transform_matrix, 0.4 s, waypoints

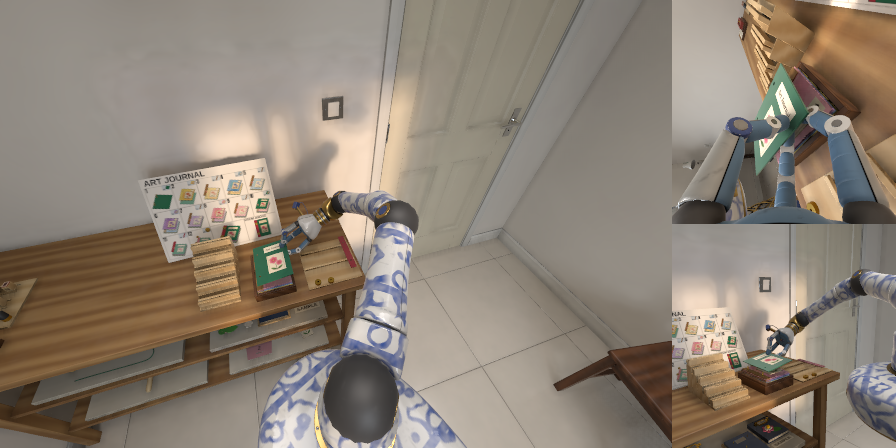R 572 -146 919, 23 86 -45, -22 -40 -89, 9, tips 0 -1 141, 14 10 147, -14 13 148. Base. Camera 3 98 1601, 55 -46 -70, -65 -76 0
matrix: 0.947 -0.219 0.233 0.572 -0.306 -0.402 0.863 -0.146 -0.095 -0.889 -0.448 0.919; gripper: 0.009; thumb: 0.000 -0.001 0.141; index: 0.014 0.010 0.147; middle: -0.014 0.013 0.148
base: 0.000 0.000 0.000

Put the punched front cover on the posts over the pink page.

matrix: 0.947 -0.219 0.236 0.579 -0.308 -0.401 0.863 -0.139 -0.094 -0.890 -0.447 0.910; gripper: 0.008; thumb: 0.000 0.010 0.133; index: 0.012 0.001 0.145; middle: -0.013 0.006 0.146
